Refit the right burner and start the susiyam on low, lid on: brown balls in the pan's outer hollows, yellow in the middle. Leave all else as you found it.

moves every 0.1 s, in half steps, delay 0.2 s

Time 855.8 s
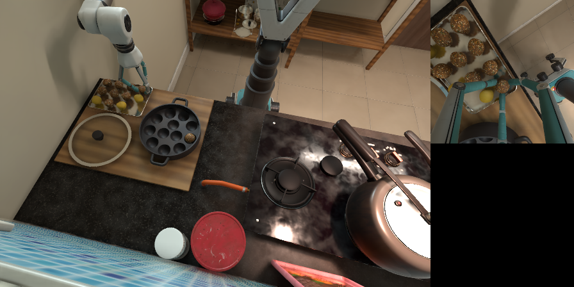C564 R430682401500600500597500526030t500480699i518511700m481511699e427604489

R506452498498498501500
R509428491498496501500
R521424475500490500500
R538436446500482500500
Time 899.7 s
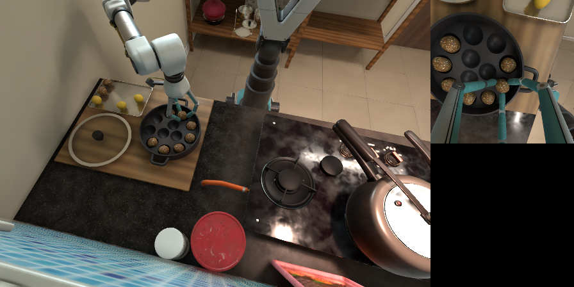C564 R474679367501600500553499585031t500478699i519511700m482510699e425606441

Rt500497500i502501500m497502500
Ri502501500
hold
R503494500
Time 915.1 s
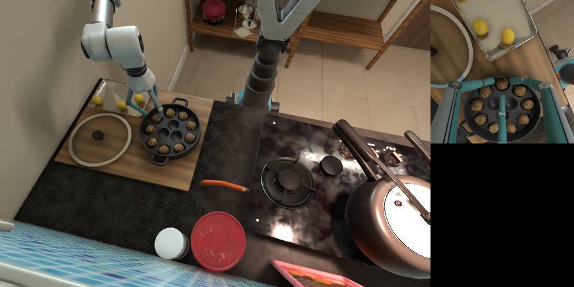C564 R445671369500600500595500530045t500471699i525514700m475515699e423602458

R427498587500504500500
R441502572500504500500
R460512548
R478520528
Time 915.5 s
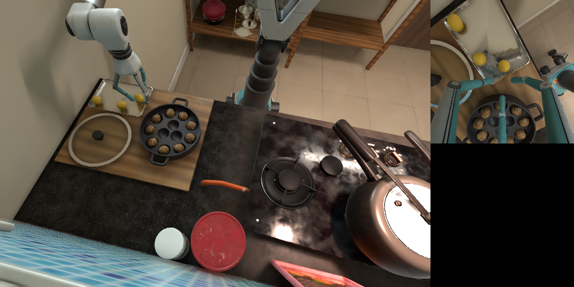C564 R432670384500600500596500527047t500470699i525515700m474515699e424599474

hold
R501508504
hold
hold
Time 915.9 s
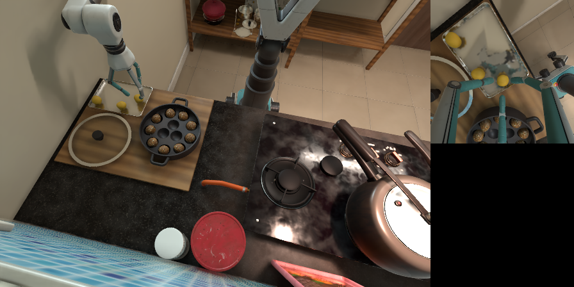C564 R428673389500600500596500526047t500470699i525515700m474515699e425599478

hold
R501514502
R501530502
R501542502
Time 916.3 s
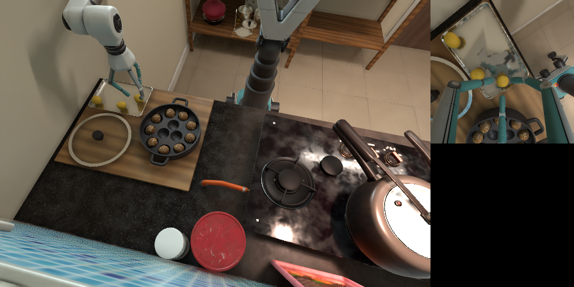C564 R428674389500600500596500526047t500470699i525515700m474515699e425599478

R502540503t500502500i497498500m502499500
R504528502t500504500i495497500m504498500
Rt500504500i495497500m504498500
R503506500t500504500i495497500m504498500
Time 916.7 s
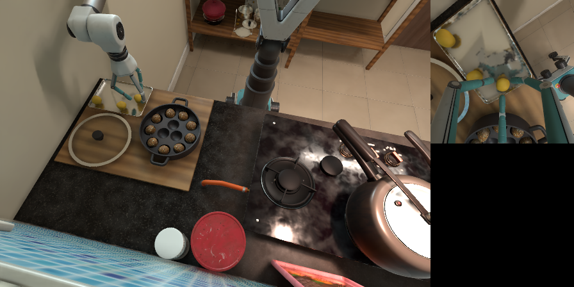C564 R428681389500600500596500526042t500473699i523513700m476514699e424599478

Rt500504500i495497500m504498500
R501498502t500504500i495497500m504498500
Rt500504500i499500499m500499500
Rt500503499i494497498m504497499
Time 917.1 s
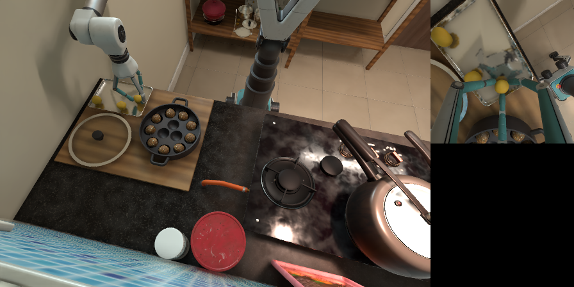C564 R428682389500600500596500526032t500477699i518510700m480512700e424599477

Rt500504499i493495498m507496498
Ri492494498m508496498
Rt500504499i493495498
R503488500t500505499i493496498
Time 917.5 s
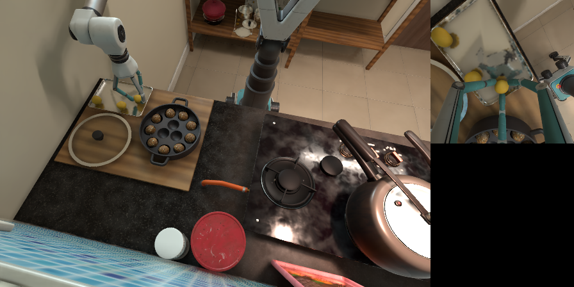C564 R428682389500600500596500526030t500478699i517510700m481511699e424599478

R503472500
R506448498
R514424492i492496498
R530422474m507497498
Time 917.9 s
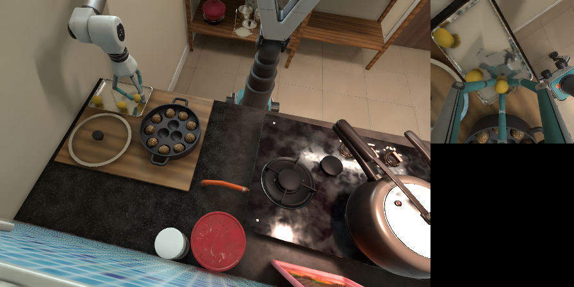C564 R428679389500600500596500526029t500478699i517510700m481511699e424599478

R554438449498498501500
R577464425
R594482408500496500500
R601492401
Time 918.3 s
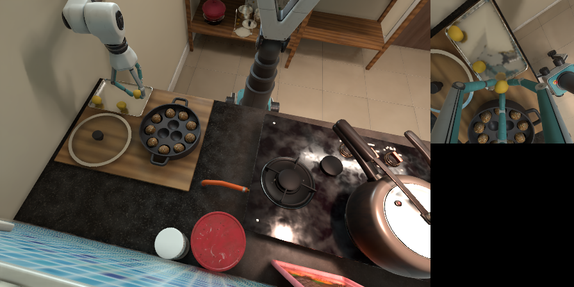C564 R434668382500600499596500527029t500479699i517510700m481511699e424600471

R606496397e504516374
R606496397500498500500
R606496397498496501500
R602500402
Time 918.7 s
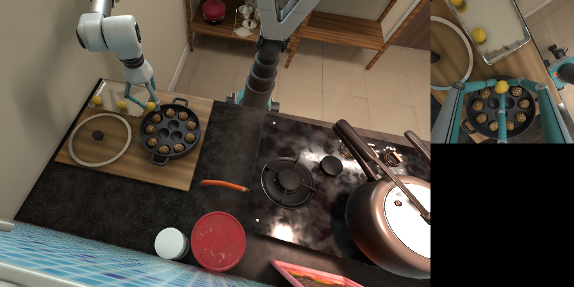C564 R450668365500600500596500528029t500479699i517510700m481511699e424603450

R595510410
R578528427499498498500
R554548449
R532560472
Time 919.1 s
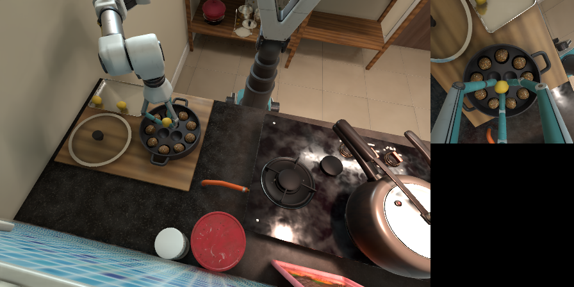C564 R464669352499600500595501530029t500479699i516510700m481511699e427604434

R515556490
R506540498t500502499i497497499m504499499
R501522502t500499500i500500501m500500501
R501508502i501501500m499500500
